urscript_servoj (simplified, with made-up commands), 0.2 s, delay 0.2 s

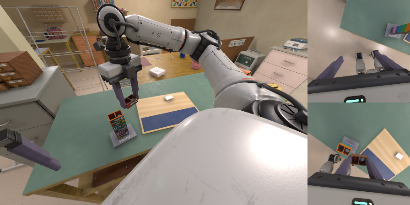R joints 100 52 -79 111 -77 106 59, 408 -231 211, 0 -1 -100, 3 -100 1, 57. L joints 108 34 -82 116 -69 99 -95, 350 106 225, 0 0 -100, 0 -100 0, 128. Torso joints 322. Base. Head -48 43. Camera 125 -62 496, 48 -54 -68, -75 -66 0
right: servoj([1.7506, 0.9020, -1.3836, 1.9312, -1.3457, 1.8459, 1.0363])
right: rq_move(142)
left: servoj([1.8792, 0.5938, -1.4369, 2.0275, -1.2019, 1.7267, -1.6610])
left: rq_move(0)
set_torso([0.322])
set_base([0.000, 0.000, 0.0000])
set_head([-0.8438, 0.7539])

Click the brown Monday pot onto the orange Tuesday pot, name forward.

right: servoj([1.8097, 0.7036, -1.4729, 1.8393, -1.3257, 1.7634, 1.4248])
right: rq_move(160)
left: servoj([1.8784, 0.5931, -1.4373, 2.0290, -1.2029, 1.7248, -1.6593])
set_base([0.000, 0.000, -0.0001])
set_head([-0.8426, 0.7539])
